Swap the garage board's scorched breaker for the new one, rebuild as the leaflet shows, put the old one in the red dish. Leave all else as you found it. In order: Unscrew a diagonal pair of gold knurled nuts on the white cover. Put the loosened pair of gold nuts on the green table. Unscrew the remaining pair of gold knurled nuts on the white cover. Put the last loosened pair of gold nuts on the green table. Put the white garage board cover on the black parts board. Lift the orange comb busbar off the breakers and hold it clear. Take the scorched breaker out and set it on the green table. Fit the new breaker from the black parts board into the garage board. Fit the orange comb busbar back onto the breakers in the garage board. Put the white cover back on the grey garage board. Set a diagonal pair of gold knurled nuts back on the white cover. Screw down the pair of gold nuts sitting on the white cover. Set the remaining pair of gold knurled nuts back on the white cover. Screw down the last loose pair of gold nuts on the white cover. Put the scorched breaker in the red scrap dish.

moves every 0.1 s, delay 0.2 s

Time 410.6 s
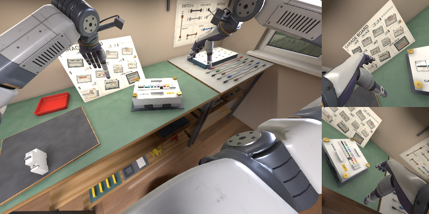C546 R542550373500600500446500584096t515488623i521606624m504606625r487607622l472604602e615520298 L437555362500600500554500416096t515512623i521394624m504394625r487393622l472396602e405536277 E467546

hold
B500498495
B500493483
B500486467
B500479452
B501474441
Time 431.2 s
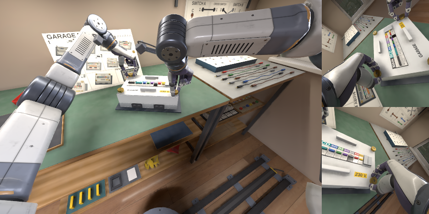C541 R513558346500600500532500595020t516528625i524562626m506563625r490540566l479539559e586506301 L458558388500600500407500462021t515472624i524437626m507437626r490460566l479461559e413546314 E498541

R500500500500445501500t500514496i499494498m500494498r500500497e543530491 L501500500500445500500t502486496r500500497
R500500500501445501500t500513496i499495498r500500497l501500497 L501500500500444500500t502485496i498509497m500508497r500500497l501499498
R500500501500446501500t500514496 L500499500500446499500l500500498
R500500501500447500500t500516495i499493498m500493497r500500497 L500499500500447499500i499508498r500500497l500500498
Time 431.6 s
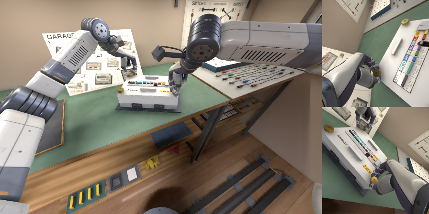C541 R513558346500600500459500591018t516530625i524562625m506564625r490540562l479539556e602517298 L458558388499600499458499409018t515470624i523437625m506437625r490460562l479460556e403548310 E498541

R500500501500448500500t500517495m500493497r500500497l500500498e505547516 L500500500500447500500r500500497l500500498
R500500501500447500500e492555525 L500500500500446500500
R500500502499445501500r500501497l500501498 L500500501500445500500r500499498l500499498
R499500501500443500500 L500500501499444500500e546480512
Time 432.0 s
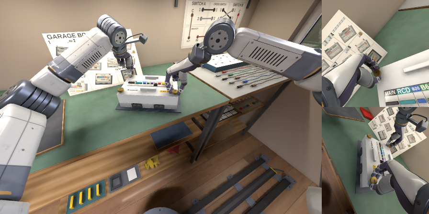C541 R513558346501600500408501539018t516529625i524562625m506563625r491540559l479539553e605535303 L458558388501600500532500405018t515470624i524437625m506437625r490460559l479460554e410544313 E498541

R499500501500444500500 L501500500499445501500e551469509
R499500501499446500500r499501499l500501499e461503522 L501500500499447501500r499499498l500499499e552462503
R499500501499463500500 L500499500500463500500e539472500
R499500500500483500500 L500499500500483500500
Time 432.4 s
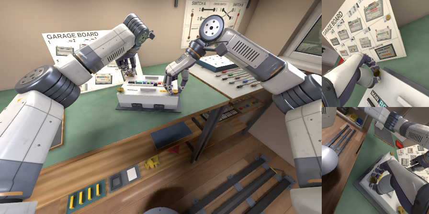C541 R513558346500600500404500471018t517530625i524562625m506563625r491541557l479540552e596542310 L458558388500600500584500446018t515470624i524437625m506437625r490459558l478459552e424537316 E498541

R499500500500496499500t497516495r500502499l500501500 Lr500498499l500499499
hold
hold
R500500500500500500500
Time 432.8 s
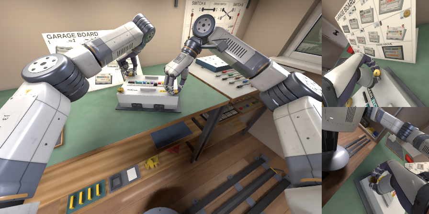C541 R513558346499600500414499449018t517530625i524563625m506563625r490543556l478542551e589542314 L458558388500600500595500468018t514470624i524437625m506437625r490457556l478458551e434530316 E498541

hold
hold
hold
R498500500500503499500t499511497i499494498m500495498 L499500500500503500500t502489497i499506498m500505498
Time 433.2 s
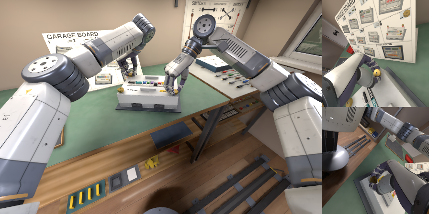C541 R513558346499600500414499449018t516530624i524563625m506563625r490543556l478542551e589542314 L458558388500600500595500468018t515470624i524437626m506437625r490457556l478458551e434530316 E498541

R498500500500510498500t500503499i500498499m500499499 L499500500500509500500t501497499i500502499m500502499e488493497
R498500500500527498500t500499500i500501500m500501500 L499500500500526499500t500501500i500499500m500499500
R498500500499544499500t500497500i500504500m500504500 L499500500500543499500t499503500i500496500m500496500e451496489
R499500499499552500500t500497500i500505500m500505500 L499500500500552500500t499503500m500496500
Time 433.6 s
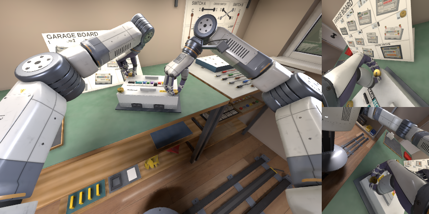C541 R513558346500600501406500465020t516528625i525563625m506564625r490543556l478542551e593542312 L458558388500600500588500452020t515472624i524437625m506437625r490457556l478458551e427529314 E498541

R500500499500554500500m500503500e530483477 L500500499500555500500i500497500
R500500499501554500500i500502500 L500500499500555499500
R499499499500554500500r500499502l500499502 L499501500500555499500i500498500m500499500r500501502l500500502
R499500499500554500500i499500500r500498506l500499503 L499500501500554499500i500499500r500502506l501502505
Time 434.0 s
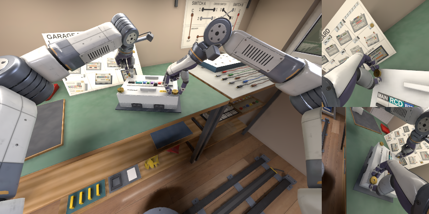C541 R513558346501600500405501530027t516526625i525568625m506568625r490543556l478542551e603538306 L458558388500600499540500408026t515474624i524433625m506433625r490457556l478458551e412530310 E498541

R500500500500554500500t499500500r500499504l501497504 L499501501500554499500r500502504l501503506
R500500501500555501500r500497504l501499505e481468501 L500500501500555499500r500501507l500502503
R499499501500555501500r500498504l500500503 L499500501501554499500r500501505l500500502
R499499500500555500500l500500503 L500500501501554499500r500501505l500500502
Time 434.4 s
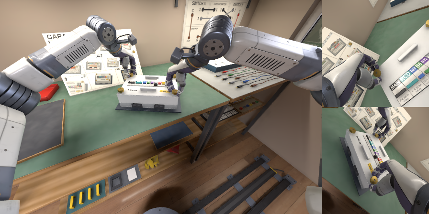C541 R513558346500600499461501592027t515526625i524568625m506568625r490541561l479539555e602525302 L458558388500600499455499411028t515475624i524432625m506432625r490459561l478460556e399539307 E498541

R500500500500553499500 L500501501500553500500r500500502
R500500501500545499500r500500502e461478509 L500501500500545500500r500500501
R500501500500536499500r500501501l500500501e466476502 L501501500501536500500l501500501
R500500499500531500500r500501501l500500501e469471495 L500500500501531500500
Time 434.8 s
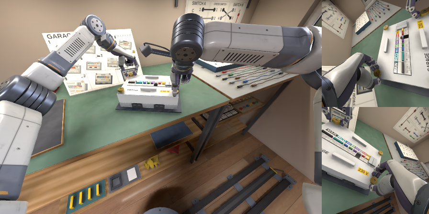C541 R513558346500600500525500597027t515526625i524568625m506568625r490539564l479539558e591516305 L458558388500600499410500456028t515475624i524432625m506432625r490460566l478460558e406542310 E498541

R500499499500525500500r500501501e474473492 L500500500500525500500
R500499500499514500500 L500499500500514500500l500501501
L500500500
R500500500500501500500
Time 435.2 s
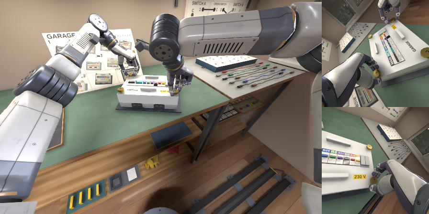C541 R513558346500600501561500579027t515526625i524568625m506568625r490540566l478539559e579505304 L458558388501600500400501494028t515475624i524432625m506432625r490460566l479460559e422537315 E498541

hold
R500500500
hold
hold
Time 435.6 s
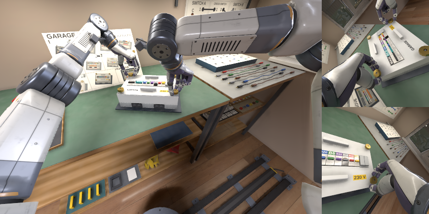C541 R513558346500600500563500578027t515526625i524568625m506568625r490540566l478539559e577505303 L458558388501600500400501496028t515475624i524432625m506432625r490460566l479461559e425536316 E498541

hold
R501500500
hold
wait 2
R500500500500499500500t500506500i500495500m500496500 Lt500495500i500505500m500505500
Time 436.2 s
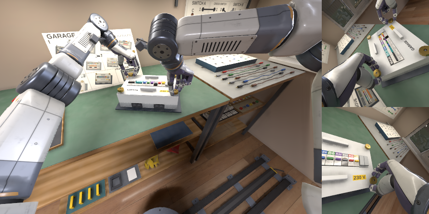C541 R513558346500600500562500578027t515526625i524568625m506568625r490540566l478539559e577505303 L458558388500600500400500496028t515475624i524432625m506432625r490460566l479461559e425536316 E498541

L500500500500499500500
R500500500500497500500t500506500i500495500m500496500 L500500500500497500500i500505500m500505500
R500500500500495500500t500500499i500495500m500496500 L500500500500495500500t500501500i500506500m500501500
R500500500500489500500t500503499i500499500m500500501 L500500500500489500500t501498499i499502499m500502499e476506495
R500500500500482500500t501510497i499497499m500498499r500500499l501500499 L500500500500481500500t501491498i499504499m500505498r500500498l500499499
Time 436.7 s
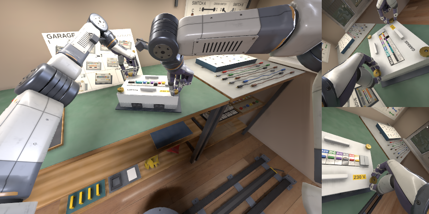C541 R513558346500600500559500581020t515528625i524563626m506564625r490540566l478539559e578505303 L458558388500600500400500492021t514472625i524437626m506436626r490460566l479461559e423537315 E498541

R499500499500469500500t501517496i499495498m500496498r500500497l501500497e527508494 L499500500500469500500t502485496i498505498m500507497r500500497l501500497
R500500500500458500500t501519495i499493498m500494497 L499500500500459500500l501499497
R501499500500451500500t501517495m500493497r500500497 L500500500500451500500t502489497i499506498m499506498r500500497
R500500501500448500500i499492497r500500497l500500498e542528491 L500500500500447500500t502488497i499507498r500500497l501500498e470492483
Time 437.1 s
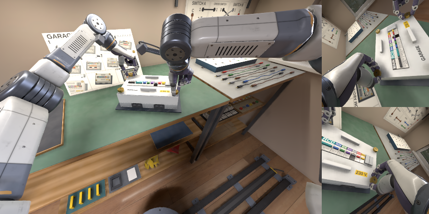C541 R513558346500600500530500595018t516530624i524563625m506564625r490540564l479539557e585507302 L458558388500600500408500461019t515470624i524437626m507437625r490460564l479461558e412540312 E498541

R500500501500446500500l501500498 L500500500500446500500t502486496i499508497m499508497l500500498
R500499500500447501500r500500497l501501498 L500500500500447499500r500500497l500500498
R500500501500447501500r500500497l500501498 L500500501500447499500l500500498
R499499501500447500500 L500500500500447500500m500507497r500499497l500499498
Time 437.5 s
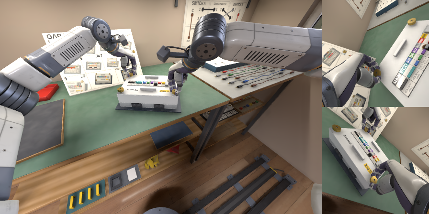C541 R513558346501600500458501591018t515530624i524563625m506564625r491540561l479539555e601517299 L458558388500600500458499409018t515470624i524437625m506437625r490460561l479460555e399537306 E498541

R499499501500447500500i498493498r499501497l500500498e498542518 L500500500500446500500t501487497i499507499m500506498l500499498e528480509
R499500500500446500500 L499500501500446500500t501486496i498508498m500507497r500499498l500499498
R500500500500444501500t500517495l500501498 L499500501500444500500
R499500500500442500500 L499500500500442500500r499499499l500499499
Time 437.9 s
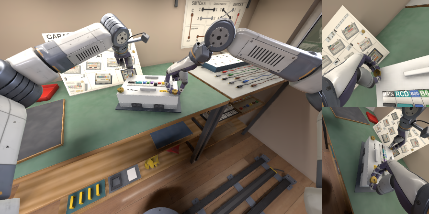C541 R513558346500600500404501529018t516530624i524563625m506563625r490541557l479540552e604537304 L458558388500600500541500409018t514470624i524438626m506437625r490459558l478459552e409529309 E498541

R499500500500441500500t500516495i499492498r500502499e459508525 L499500500499441500500m500506498e563492513
R499499500500454500500 L500500500499455501500t501489497i499504498m500504499r500499499
R499499499500477500500 L500499499500478501500r500499499
hold
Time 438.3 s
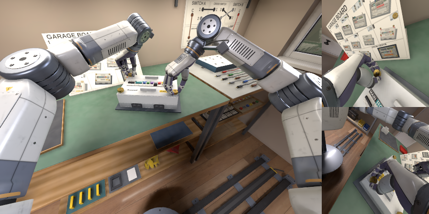C541 R513558346499600500411499454018t516531624i524563625m506564625r490542556l478541551e590541313 L458558388500600500593499463018t514471624i524438625m506437625r490458557l478458551e432526314 E498541

Lt502490497i499505499r500499499
R499500499500500499500
R499500500500501499500t500511497i499495498m500495498 L499500500500501500500t501492498i499504499m500504499
R499500500500504499500t500503499i500499499m500499499 L499500500500504500500t500498500i500501500m500501500
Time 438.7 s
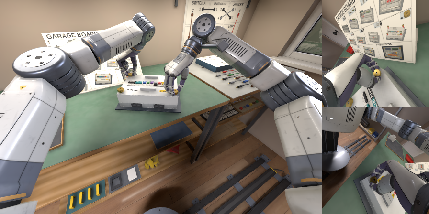C541 R513558346499600500414499449018t515530624i524563625m506564625r490543556l478541551e589541314 L458558388500600500595500468019t514471624i524437625m506437625r490457556l478458551e434526314 E498541

R499500500500511499500t500499500i500501500m500501500e510494494 L499500500500511500500t500501500i500499500m500499500
R499500500500528499500t500497500i500503500m500504500 L499500500500528500500t500503500i500496500m500496500r500501500e467495493
R500500500501544499500t500497500i500504500m500504500 L499500500500544499500
R500500499501552500500m500502500 L499500499500552499500i500498500
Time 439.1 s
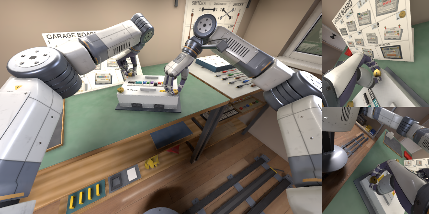C541 R513558346500600499406500467022t515528625i524565625m506565625r490543556l478541551e593539311 L458558388500600500587500450022t515473624i524436625m506436626r490457556l478458551e427526313 E498541

R500499499501555501500 L500500499500555499500
R500500499500554501500t500499500r500500503l500500503 L501500500501555500500m500499500r500501502l500501502e455511485
R500500500500554501500m500501500r500499504l500499503 L500500500501555499500i500499500r500501506l500501503
R500500500500554500500r500498507l501498506e500471490 L500499500500554499500r500501505l501503504
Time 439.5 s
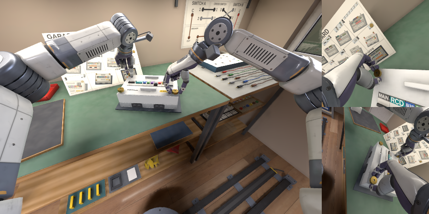C541 R513558346501600500409500541026t515526625i524568625m506567625r490542557l478541552e605534302 L458558388500600499529499404026t515474624i524434625m506433626r490458556l478459551e407529308 E498541

R499499500500555500500r500499504l500499503 L500500500500555499500l501501505
R499499500500555500500r500501503l500500503 L500500501500555499500r500500502l500500503
R500500501500555500500r500500502l500500502e470468506 L499500501501554499500r500500502l500500503
R500500501500555500500 L500500501501554499500
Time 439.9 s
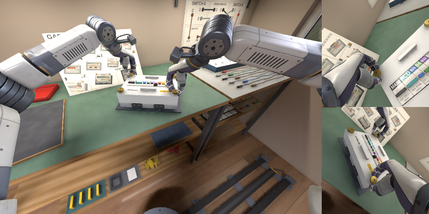C541 R513558346500600500463500593027t515526625i524568625m507568625r490541563l478540557e602522301 L458558388500600499454499411027t515474624i524433625m506432626r490459562l479460557e399536306 E498541

R500500500500552500500r500500502 L500500500501553500500r500500502
R500500500500543500500r500500502l500500501e461480509 L500500500500544500500r500500502l500500501
R500500500500535499500 L501500501500534500500
R500500500500530499500r500499501e470483502 L501500500500529500500r500500502
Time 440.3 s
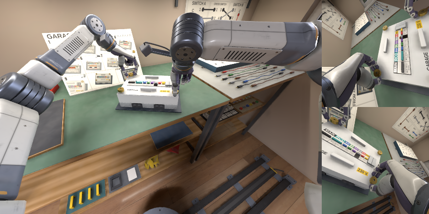C541 R513558346499600500532500595027t515525625i524568625m507568625r490541565l478539558e587512304 L458558388500600500407500463027t515474624i524433625m506432626r490459564l478461558e410539311 E498541

R500500499499524500500e476481497 L500500500501524500500l501500501
R500500500499514500500 L500500500501514500500
hold
L499500500
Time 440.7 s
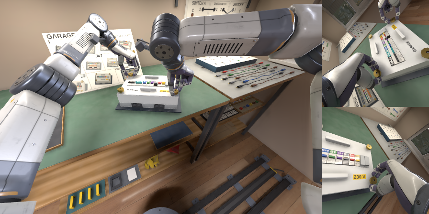C541 R513558346500600500562500578027t515525625i524568625m507568625r490540566l478540559e578505304 L458558388501600500400501495027t515474624i524433625m506432626r490459566l479461560e424535315 E498541

hold
Rt500504500i499498501m500497501 Lt500497500i500504500m500504500
Rt500506500i499496501m500496501e500497497 Lt500495500i500505500m500506500
R500500500500499500500i500495500m500495500 L500500500500499500500i500505500
R500499500500497500500t500500499i500493500m500494500e501492494 L500500500500498500500t500499500m500506500
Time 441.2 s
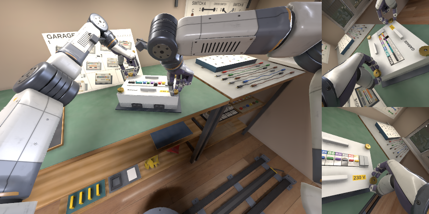C541 R513558346500600500562500578025t515527625i524567626m507567625r490540566l478540559e577505304 L458558388501600500400501496024t515473624i524434625m506434626r490459566l479461560e424535315 E498541

R500500500500496500500t500499499i500497499m500494499e502491493 L500501500500496500500t501495499i500502499m500503498
R500500500500491500500t500507498i499497499m500498499e507495494 L500501500500491500500t502489497i499505498m500505497r500500497l500500498
R499500499500483500500t501515497i499496498m500497498r500500497l501500498 L499500500499483500500t502483495i499507498m500506496
R499499499500471500500t502520495i499493498m499495497 L499500500499471500500i499506498l501500497e459507487
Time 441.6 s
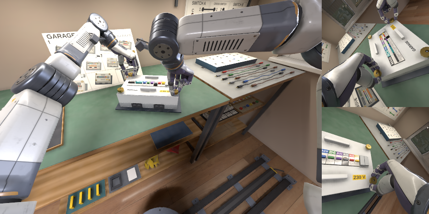C541 R513558346500600500559500581021t515527624i524563626m507562626r490540566l478540559e578502301 L458558388500600500400500491020t514472624i524437625m506437626r490459566l479461560e420537315 E498541

R500499500500460501500i499492498m499493497r500500497l501501497e539522497 L500500500500460500500i499507498m500507497r500500497l501500497
R500499501500453501500t501516495i499491497r500500497 L500500499500453500500
R501500501500450501500r500500497l500500498 L500500500500449500500i498508498m500508497r499500497l500500498
R500500500500449500500r500500497l500500498e538529493 L500500500500448500500r499500497l500500498
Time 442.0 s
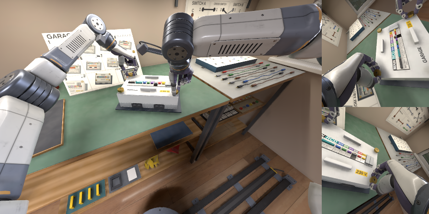C541 R513558346500600499517501599018t515530624i524563626m506563625r490540563l479540556e592510300 L458558388500600500414500449018t514470624i524437625m506437625r491460562l479461556e403538309 E498541

R500500500500448500500 L500500500500448500500
R500500500500447500500r500500497l500501498 L500500500500447500500r500499497l500499498
R500499500500447501500e513536506 L500500500500447500500
R499499501500447501500e502549517 L500500500500447500500
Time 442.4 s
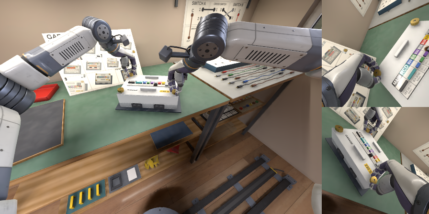C541 R513558346501600499447501585018t515530624i524563625m506563625r490540560l479540554e605523298 L458558388500600499471499404018t514470624i524437625m507437625r490460559l479461554e399533305 E498541

R500500501500446501500r500501498l500501498e490548523 L500500501500446500500t503485496r500499498l500499498
R500500500500444500500 L500500501500444500500
R499500500501442500500 L499500500500442500500
R499500500500441500500t500516496r499501499e462507524 L499500500500441500500i499507498m499507498r500498499l500499500e561494515
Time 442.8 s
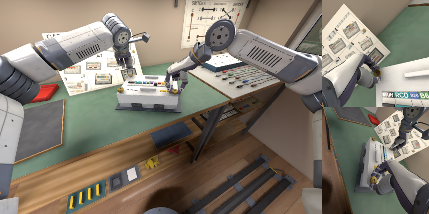C541 R513558346500600499406500535018t516530624i524563625m506563625r490540558l478541552e604537304 L458558388500600499535499406018t514470624i523437625m507437625r490459557l478459552e408527308 E498541

R499499500500449500500 L500500500500449500500
R499499500500470500500 L500499500500471500500
Rt500516495r500502499 L500500500499490500500
hold
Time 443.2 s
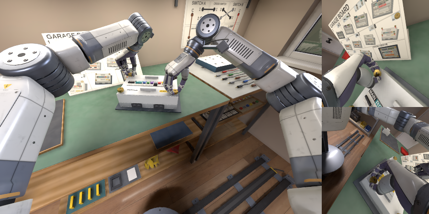C541 R513558346499600500412499452018t515530625i524563625m506563625r490542556l478542551e589542314 L458558388500600500594500465018t514471624i524438625m506438625r490457556l478458551e433525314 E498541

hold
R499500500500503499500t500514496i498493498m500494498 L500500500500504500500t503486496i499506498m500506497
R500500500500510499500t500506498i499497499m500498499e509496495 L500500500500510500500t501494499i500502499m500502499
R500500500500527500500t500499500i500501500m500501500r500499500 L499500500500526500500t500501500i500499500m500499500
